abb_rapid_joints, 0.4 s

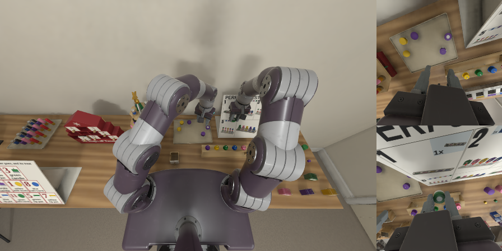R joints 12 19 26 93 0 42 -12, 449 -271 189, 0 0 -100, 1 -100 0, 29. L joints -37 37 9 85 -1 48 9, 433 -88 186, 1 1 -100, -47 -88 -1, 43. Torso joints 728. Base. Head 0 57. Camera 13 -2 790, 54 0 -84, 0 -100 0
T_ROB_R: MoveAbsJ [11.8,18.8,25.6,93.3,-0.3,42.0,-12.2], vmax, fine, tool0;
T_ROB_R: g_MoveTo 28.6;
T_ROB_L: MoveAbsJ [-36.9,37.2,8.8,85.2,-0.9,48.3,9.1], vmax, fine, tool0;
T_ROB_L: g_MoveTo 43.1;
Set_torso [727.7];
Set_base [0.0,0.0,0.0];
Set_head [-0.1,57.0];

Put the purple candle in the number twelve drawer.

T_ROB_R: MoveAbsJ [11.8,18.8,25.5,93.3,-0.2,42.1,-12.3], vmax, fine, tool0;
T_ROB_R: g_MoveTo 0.0;
T_ROB_L: MoveAbsJ [-37.8,50.1,11.9,77.8,0.1,40.4,7.4], vmax, fine, tool0;
Set_base [0.0,-0.1,0.0];
